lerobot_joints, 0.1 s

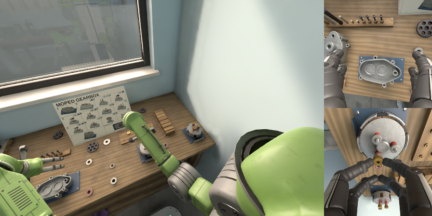R joints -20 -14 62 64 86 165 119, 461 -133 108, -1 -31 -95, 100 -4 1, 14, tips 19 -15 147, 18 16 146, -18 7 144, -18 -7 144. L joints 26 -27 80 64 146 112 -152, 512 393 165, 40 15 -91, 3 -99 -15, 126, tips 18 74 147, 18 -74 147, -18 -74 147, -18 74 147. Torso joints 784. Base. Camera 107 -32 772, 64 -28 -72, -41 -91 0
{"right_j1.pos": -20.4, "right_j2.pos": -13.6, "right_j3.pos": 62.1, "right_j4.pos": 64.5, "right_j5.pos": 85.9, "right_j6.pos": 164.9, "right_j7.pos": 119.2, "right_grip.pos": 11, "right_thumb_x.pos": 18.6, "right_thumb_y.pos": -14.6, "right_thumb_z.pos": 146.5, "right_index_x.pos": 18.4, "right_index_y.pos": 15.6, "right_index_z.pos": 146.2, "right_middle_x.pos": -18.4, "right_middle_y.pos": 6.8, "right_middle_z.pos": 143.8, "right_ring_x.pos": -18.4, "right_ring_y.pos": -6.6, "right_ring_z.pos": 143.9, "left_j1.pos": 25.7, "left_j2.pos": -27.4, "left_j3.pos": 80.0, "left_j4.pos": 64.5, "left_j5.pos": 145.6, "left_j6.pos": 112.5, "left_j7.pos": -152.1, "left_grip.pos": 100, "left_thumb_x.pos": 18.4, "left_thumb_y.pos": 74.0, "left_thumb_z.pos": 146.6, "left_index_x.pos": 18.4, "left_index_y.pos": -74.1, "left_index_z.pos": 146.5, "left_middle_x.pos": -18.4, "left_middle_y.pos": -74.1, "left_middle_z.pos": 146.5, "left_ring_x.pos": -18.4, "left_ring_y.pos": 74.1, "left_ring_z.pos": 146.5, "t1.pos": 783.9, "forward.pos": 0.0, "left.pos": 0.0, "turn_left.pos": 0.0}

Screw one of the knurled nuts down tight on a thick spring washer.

{"right_j1.pos": -18.0, "right_j2.pos": -13.1, "right_j3.pos": 75.3, "right_j4.pos": 43.5, "right_j5.pos": 90.2, "right_j6.pos": 166.0, "right_j7.pos": 147.8, "right_grip.pos": 0, "right_thumb_x.pos": 19.0, "right_thumb_y.pos": -7.4, "right_thumb_z.pos": 143.6, "right_index_x.pos": 17.4, "right_index_y.pos": 4.6, "right_index_z.pos": 142.2, "right_middle_x.pos": -18.4, "right_middle_y.pos": 2.8, "right_middle_z.pos": 141.8, "right_ring_x.pos": -18.4, "right_ring_y.pos": -2.6, "right_ring_z.pos": 141.9, "left_j1.pos": 25.7, "left_j2.pos": -27.4, "left_j3.pos": 80.0, "left_j4.pos": 64.5, "left_j5.pos": 145.6, "left_j6.pos": 112.5, "left_j7.pos": -152.1, "left_grip.pos": 100, "left_thumb_x.pos": 18.4, "left_thumb_y.pos": 74.0, "left_thumb_z.pos": 146.6, "left_index_x.pos": 18.4, "left_index_y.pos": -74.1, "left_index_z.pos": 146.5, "left_middle_x.pos": -18.4, "left_middle_y.pos": -74.1, "left_middle_z.pos": 146.5, "left_ring_x.pos": -18.4, "left_ring_y.pos": 74.1, "left_ring_z.pos": 146.5, "t1.pos": 783.9, "forward.pos": -0.1, "left.pos": 0.0, "turn_left.pos": 0.0}
